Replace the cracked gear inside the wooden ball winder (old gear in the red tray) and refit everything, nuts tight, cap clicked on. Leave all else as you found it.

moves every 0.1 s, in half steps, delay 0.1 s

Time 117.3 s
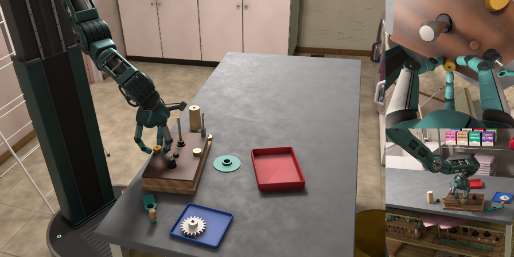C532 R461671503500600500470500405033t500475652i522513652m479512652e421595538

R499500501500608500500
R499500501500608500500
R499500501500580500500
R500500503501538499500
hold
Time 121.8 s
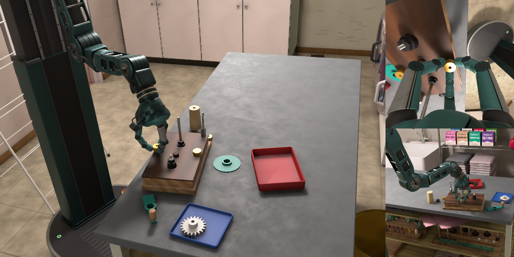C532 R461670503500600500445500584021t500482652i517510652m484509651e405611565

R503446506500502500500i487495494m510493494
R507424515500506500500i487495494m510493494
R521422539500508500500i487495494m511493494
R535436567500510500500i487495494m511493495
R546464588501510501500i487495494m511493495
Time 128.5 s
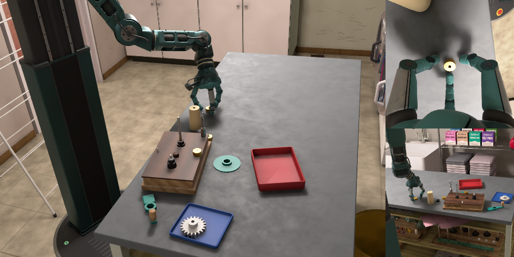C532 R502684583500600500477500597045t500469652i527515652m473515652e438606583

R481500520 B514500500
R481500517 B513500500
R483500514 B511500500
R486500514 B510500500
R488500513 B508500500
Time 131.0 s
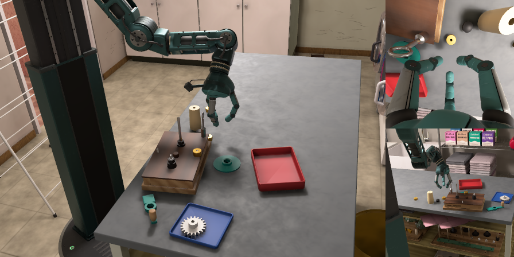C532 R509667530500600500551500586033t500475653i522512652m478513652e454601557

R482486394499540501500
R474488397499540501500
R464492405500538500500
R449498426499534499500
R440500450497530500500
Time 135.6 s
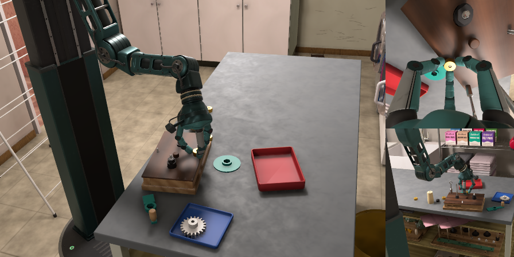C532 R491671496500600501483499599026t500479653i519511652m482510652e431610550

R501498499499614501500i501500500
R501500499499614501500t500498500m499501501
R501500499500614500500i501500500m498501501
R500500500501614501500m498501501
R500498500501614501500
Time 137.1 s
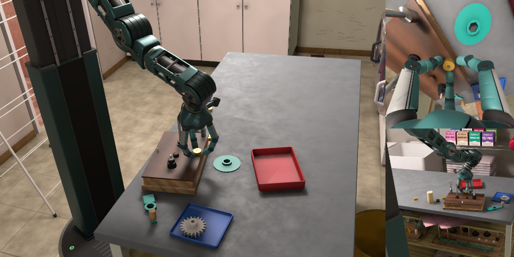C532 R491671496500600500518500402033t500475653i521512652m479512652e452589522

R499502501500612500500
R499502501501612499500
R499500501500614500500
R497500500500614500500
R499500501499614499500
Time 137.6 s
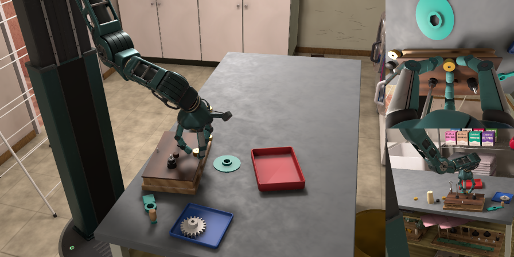C532 R491671496499600500425499434033t500475653i521512652m479512652e436603532

R499500501499614499500
R500500503500612500500
R501500501500608500500
R501500501499602499500
R503500500499574499500
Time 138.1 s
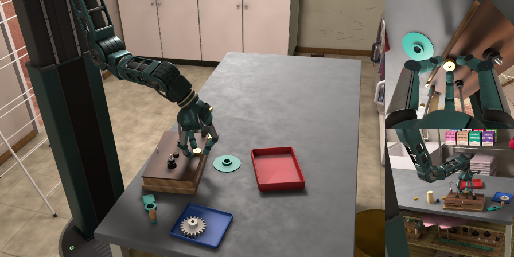C532 R491671496500600500404499529033t500475653i521512652m479512652e427611546

R503500500499536499500
hold
hold
Rt500501500
Rt500505500i496498500m503498501
R499500501501496501500
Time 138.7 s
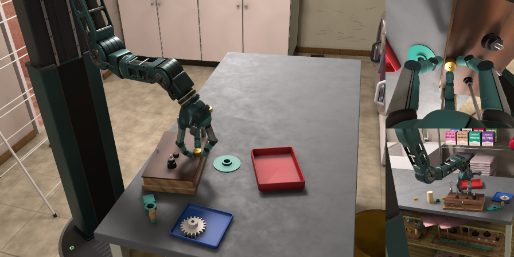C532 R491671496500600500414501552033t500475653i521512652m479512652e426611549

R499500501501484501500t500505500i496498500m504498500
R500500500500466500500t500504500i496498500m504497500
R500502500500436500500t500503498i497498498m504498498
R499502499500408500500t500507497i491495496m509495496
R499502499500392500500t500511495i487492493m513493493
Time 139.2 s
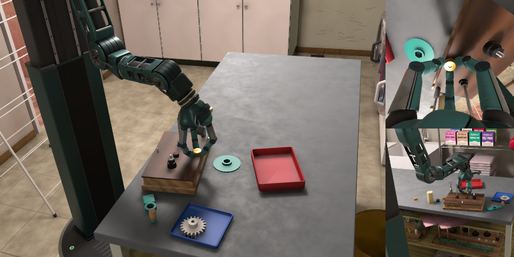C532 R491671496500600500404500528023t500481653i518510653m483510653e426611547

R500500500500386500500
R500500500500386500500
R500500497503386500500
R500500497501386501500
R500500497500386500500
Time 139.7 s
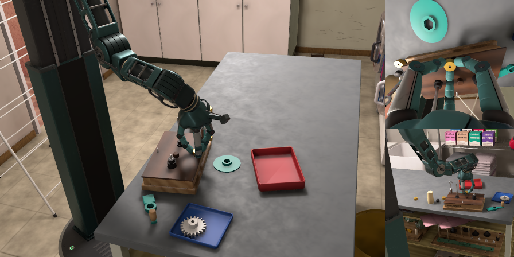C532 R491671496500600500426500433021t500482652i517510652m484509652e435605534

R501500499500386500500
R501500499500386500500
R501500499499384501500
R501500499499384501500
R501500499499386501500
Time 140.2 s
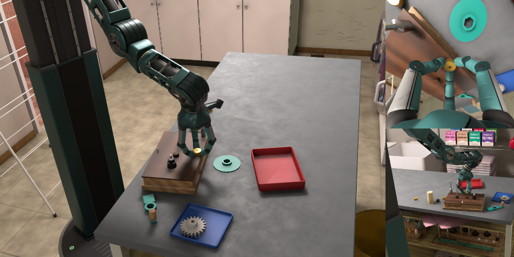C532 R490671496501600500520500402021t500482652i517510652m484509652e450591523

R501500499499386501500
R501500499499384501500
R501500499497384500500
R503500500497384500500
R503500500497384500500
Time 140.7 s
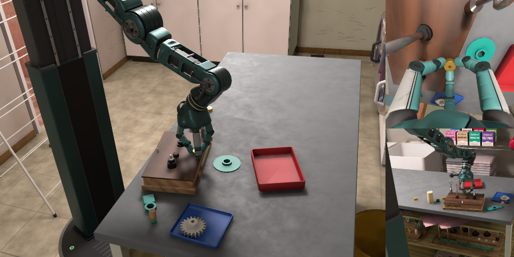C532 R490671496501600501595500467021t500482652i517510652m484509652e459586526

R503502500497384500500
R503502500496384499500
R503500500496384499500
R501500501499384499500
R501502501499384499500
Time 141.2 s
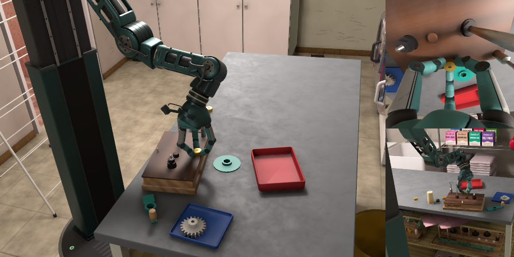C532 R491671496500600501576499565021t500482652i517510652m484509652e449600540

R501502501497384497500
R501500501497384497500
R500500500497384497500
R500502500497390497500
R500500500497396497500
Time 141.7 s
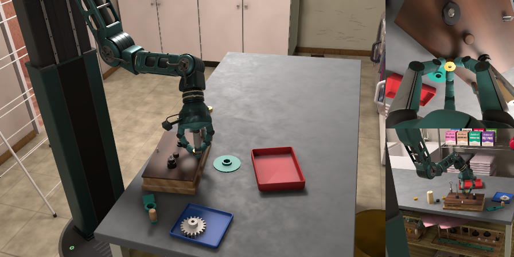C532 R491671496499600501482499598021t500482652i517510652m484509652e433610549

R500500500497424497500
R500500500500464497500
hold
Rt500508496i490493495m510495495
R500500500499500499500t500506497i493495496m507496497
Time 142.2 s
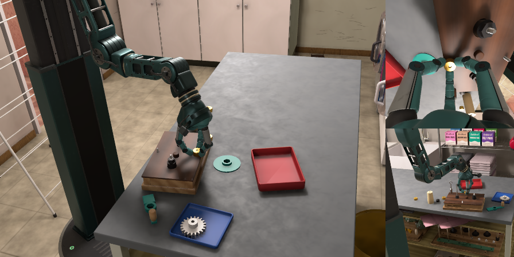C532 R491671496500600501434499575021t500482652i517510652m484509652e427611550

Rt500503499i496497499m504498499
R500500500500502500500t500500501i499500500m501500500
R500500500500512500500t500499500i501500500m499500500
R500500500500526500500t500499499i501501499m499501499
R500502500500552500500t500498499i502501499m498501499
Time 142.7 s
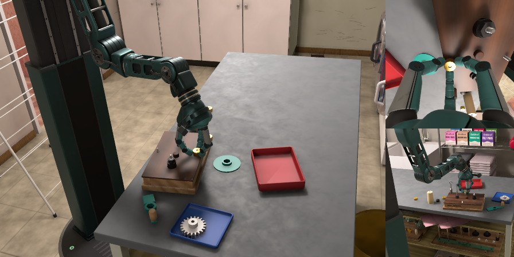C532 R491671496500600500437500578024t500480653i518510652m483510652e427611550

R500500500500582500500t500497500i503502500m497502500
R501500501500604500500t500497500i502501500
R503498500500612500500t500497500
R504498499499614501500i501500500
R503498497499614501500i501501501m499501500
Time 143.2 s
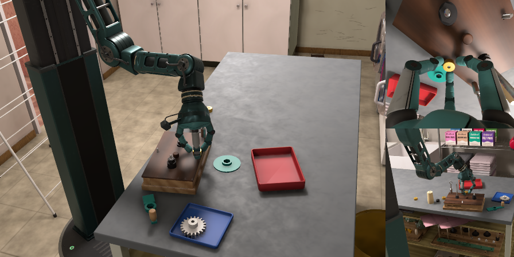C532 R490671497500600501506499600031t500476652i520512652m480512652e435609548

R501500499500614500500
R501500499500614500500
R501498499501614501500
R500498500501614501500
R500500500500614500500
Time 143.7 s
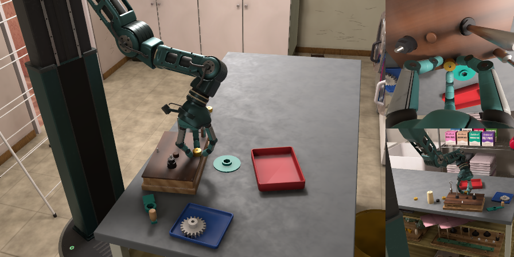C532 R491671496500600500589500545033t500475652i522512653m479512652e452598538

R499500499500614500500
R499498499500614500500
R499498499500614500500
R499500499500614500500
R499500499501614499500
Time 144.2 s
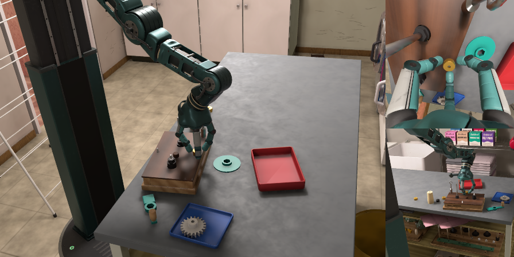C532 R491671496500600499584499446033t500475652i522512653m479512652e459584524

R497500500501614499500
R499500501501612499500
R499500501500614500500
R499500501500614500500
R499500501501614499500
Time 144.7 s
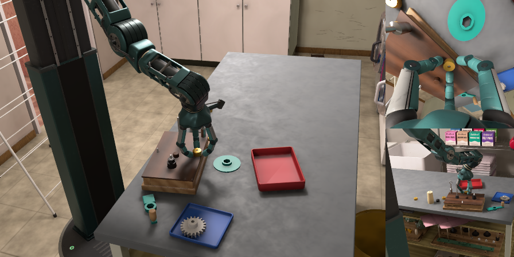C532 R491671496500600499496499400033t500475652i522512653m479512652e447594524

R499502501501614499500
R499502501500614500500
R499500501500612500500
R499500501500612500500
R499500501500614500500
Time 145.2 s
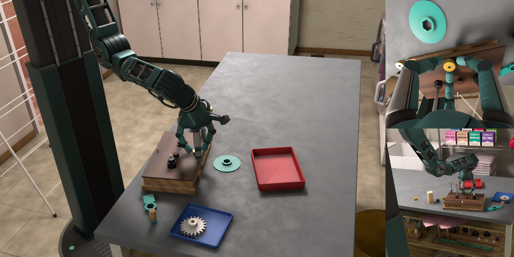C532 R491671496499600500412500453033t500475652i522512653m479512652e432607537

R501500501499610499500
R501500501499604499500
R501500501499590499500
R503500500499552499500
hold
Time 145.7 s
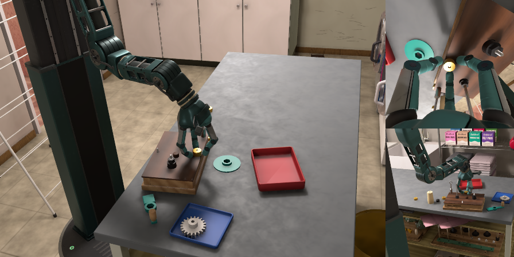C532 R491671496500600500411500545033t500475652i522512653m479512652e426611548

hold
hold
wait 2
R499500501
R499500501
R499500501
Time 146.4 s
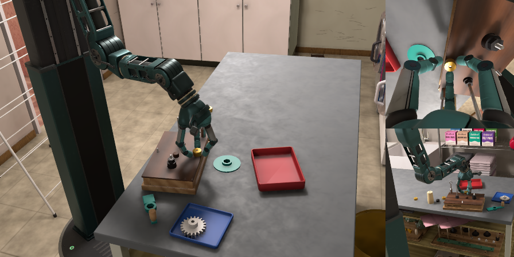C532 R491671496500600500414501551033t500475652i522512653m479512652e426611549

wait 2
Rt500501500i499499500
R500500500501496501500t500505500i496497500m504498500
R500500500500484500500
R500500500500468500500t500505500i495497500
R499502501500436500500t500504500i496498500m504498500
R499502499501408501500t500502499i497498498m502499499
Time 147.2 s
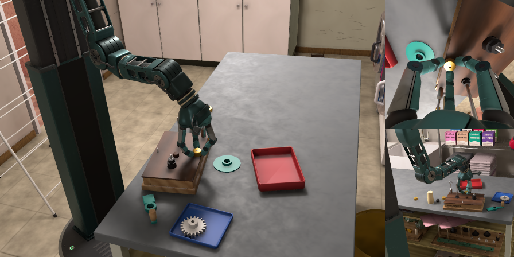C532 R491671496500600500409500540025t500479653i518510653m482510652e426611548

R500502500500392500500t500506497i492495496m507496497
R500502500500388500500t500510495i487493493m511494494
R501500499501386499500t500511495i487492493m511494494
R501500499501386499500
R501498499500386500500
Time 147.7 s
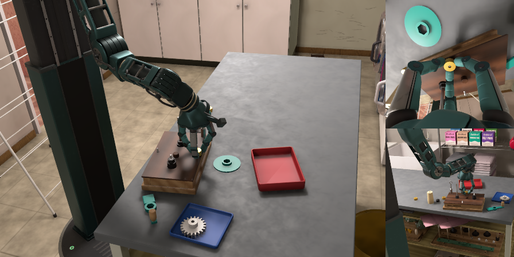C532 R490672496500600500413500450021t500481652i517510652m485509651e432607537

R503498500500386500500
R503500500500384500500m509495495
R501498501500384500500
R501498501499386501500
R501500501500386503500
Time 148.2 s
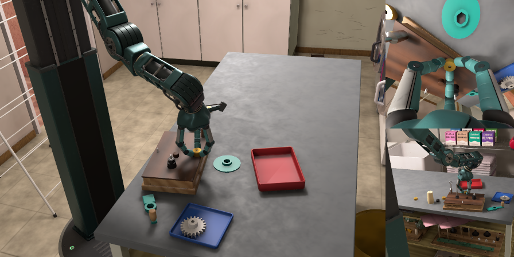C532 R490671496501600500500500400021t500481652i517510652m485509651e446594524

R501498501499386501500
R501498501499384501500
R500500503499384501500
R500500503499384501500
R500500503497386500500
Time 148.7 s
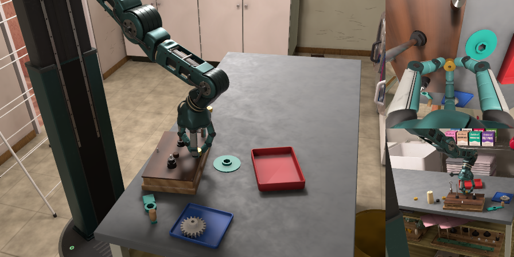C532 R491671496500600501586500449021t500481652i516509652m484509651e459584524

R500500503497386500500
R500500503497384500500
R499500501497384500500
R499500501499384499500
R499500501499384499500
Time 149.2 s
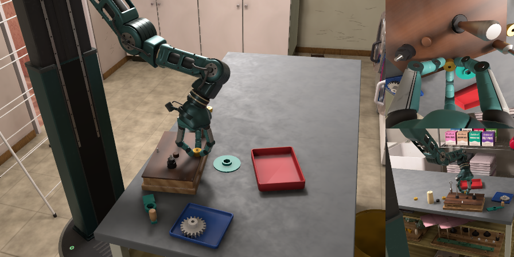C532 R491671496500600501588499548021t500481652i516509652m484509651e452598538

R499500501496384499500
R499500501497384497500
R499500501499384499500
R499500501499384499500
R499500501497390497500
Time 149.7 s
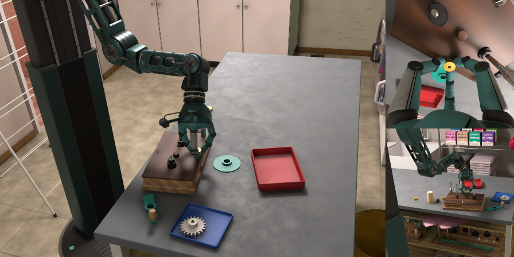C532 R491671496499600502503498600021t500481652i516509652m485509651e436608548

R497500500499396496500
R499500499499424496500
R499500499499464496500
hold
hold
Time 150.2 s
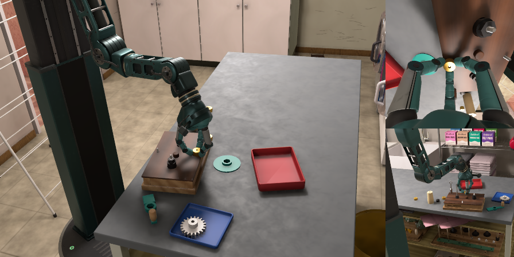C532 R491671497500600500434500575021t500481652i516509652m485509651e427611550

Rt500507497i493495496m504497498
R500500500500502500500t500503498i496497498m502498499
R500500500500504500500t500499500i499500500m501500500
R500498500500516500500i501500500m499500500
R500498500500534500500t500499500i501501500m499501500
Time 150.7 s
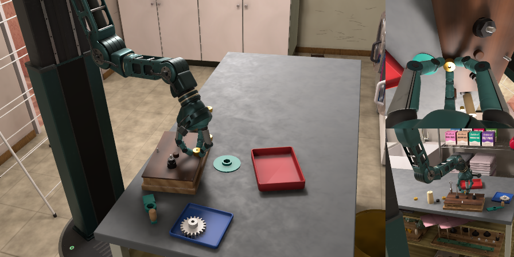C532 R490671497500600500436500577023t500479652i517510652m484509651e427611550

R500500500500566500500t500498500i502501500m498501500
R500500500500592500500i502501500m498501500
R501498499500606500500t500499500
R504498499500608500500
R504500499499608501500
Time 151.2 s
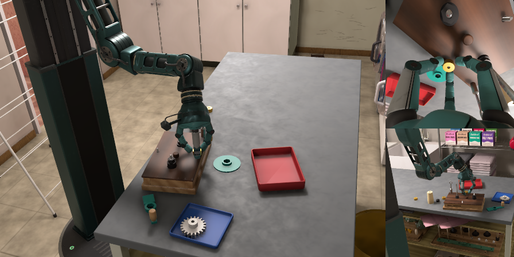C532 R490671497500600501503499600028t500477652i519511652m481511651e433610549

R503500500499610501500t500499500i502501500m499501500
R501498499500608500500m498501501
R500498500500608500500t500499500
R500500500501608501500m498501501
R500500500501608501500
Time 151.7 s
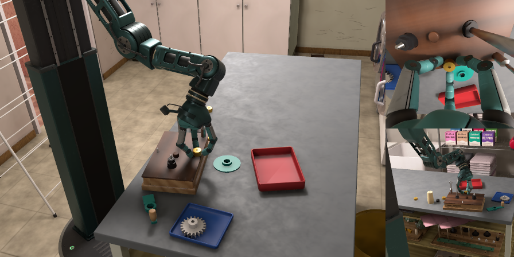C532 R491671497500600500585500553031t500476652i521512652m480512652e449600541

R500498497500608500500
R500500497500608500500
R499500499500608500500
R497498500500608500500
R497498500500608500500
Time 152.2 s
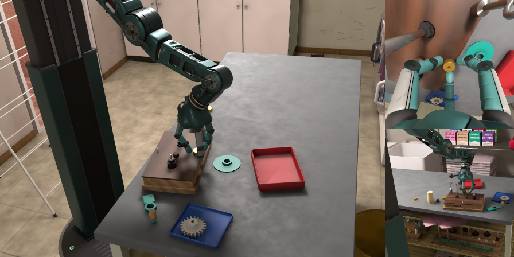C532 R491671496500600500591500458032t500476652i521512652m479512652e459586527

R499500499501608499500
R500500500501608499500
R500502500500608500500
R500500500500608500500
R499500501501608499500
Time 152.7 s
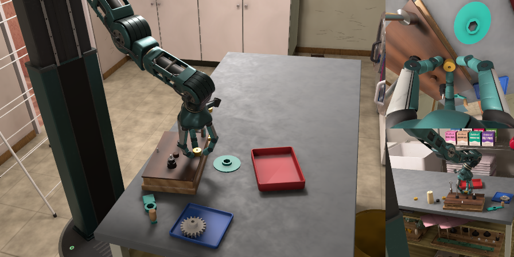C532 R491671496500600499515499401032t500475652i521512652m479512652e451590523

R499500501501608499500
R497500500500608500500
R499500501500608500500
R499500501501600499500
R499500501501564499500
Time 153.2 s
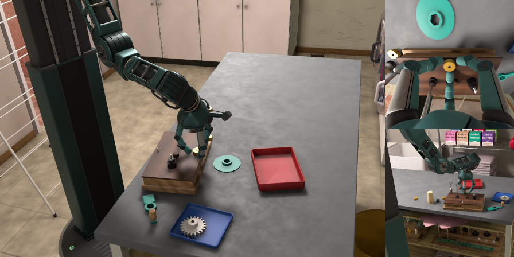C532 R491671496500600500426500433032t500475652i521512652m479512652e436603532

hold
hold
R500502500500500500500
hold
Rt500502500i498499500m502499500
